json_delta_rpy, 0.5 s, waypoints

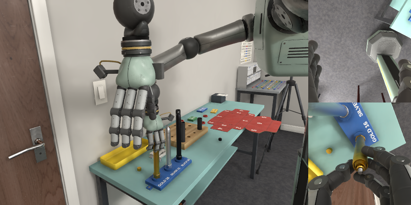R 504 86 132, -1 -1 -100, -69 73 0, 11, tips 0 -13 143, 23 12 146, 0 16 147, -23 -5 141. L 407 420 367, 0 0 -100, 0 -100 0, 126, tips 0 76 145, 23 -74 147, 0 -74 147, -23 -74 147. Base. Camera 241 794 524, 32 -91 -26, -95 -32 -4

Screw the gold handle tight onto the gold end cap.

{"right": {"position": {"x": 1.5, "y": -3.7, "z": -0.1}, "rotation": {"roll": -0.2, "pitch": -0.4, "yaw": -26.6}, "grip": 0.00, "thumb": {"thumb_x": 0.0, "thumb_y": 17.8, "thumb_z": -8.6}, "index": {"index_x": 0.0, "index_y": -16.3, "index_z": -7.4}, "middle": {"middle_x": 0.0, "middle_y": -16.8, "middle_z": -6.9}, "ring": {"ring_x": 0.0, "ring_y": 1.0, "ring_z": 0.4}}, "left": {"position": {"x": 0.2, "y": -0.1, "z": 0.2}}, "base": {"forward": 0.0, "left": 0.1, "turn_left": 0.0}}
